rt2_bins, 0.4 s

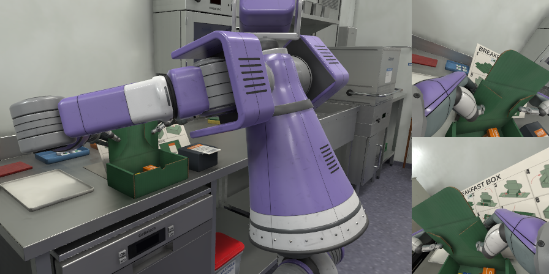R 539 -68 1059, 1 87 -50, 100 -2 -2, 2, tips 13 42 121, 21 59 124, 4 60 124, -13 60 121. L 541 83 1060, -2 -86 -50, -100 1 2, 2, tips 13 -41 121, 21 -58 124, 4 -59 124, -13 -59 122. Base. Camera -368 671 1344, 64 -73 -26, -75 -66 1

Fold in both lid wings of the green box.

0 125 124 128 128 128 128 245 124 120 130 128 135 131 128 131 129 128 130 129 126 132 128 128 128 128 244 125 136 131 128 121 130 128 125 129 128 123 129 128 128 128
